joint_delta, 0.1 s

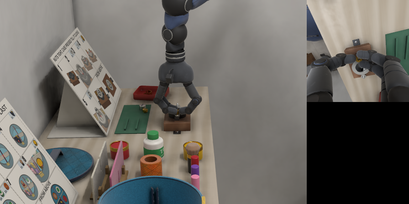R joints 109 46 -115 111 -76 9 163, 716 -285 853, 0 0 -100, 98 -19 0, 4, tips 0 -17 158, 15 6 155, -15 14 159. Torso joints 585. Base. Camera 496 1182 1459, 19 -92 -36, -98 -18 -5

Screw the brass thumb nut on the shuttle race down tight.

R508498488499508505495518t500493501i500517506m500507501 B500500500
